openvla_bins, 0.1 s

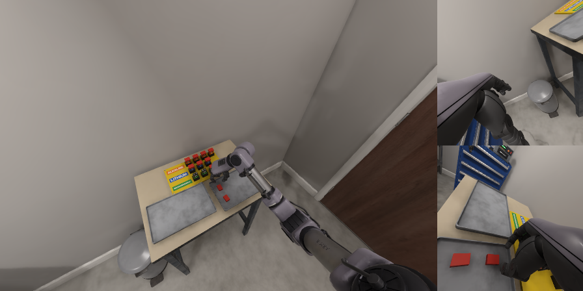R 2 173 767, -1 70 71, -100 -1 -1, 16, tips 15 24 124, 22 68 126, 5 43 74, -11 40 66, -27 38 59. L -394 534 403, 0 71 70, 66 53 -53, 96, tips 15 12 123, 26 -105 124, 5 -106 125, -16 -106 122, -40 -102 103. Base. Head -41 45. Camera 722, 0 -71 -70

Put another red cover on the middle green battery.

129 132 129 128 119 117 44 128 128 128 128 128 128 128 128 128 128 128 128 128 128 128 128 128 128 128 128 128 255 128 128 128 128 128 128 128 128 128 128 128 128 128 128 128 128 128 128 128 128
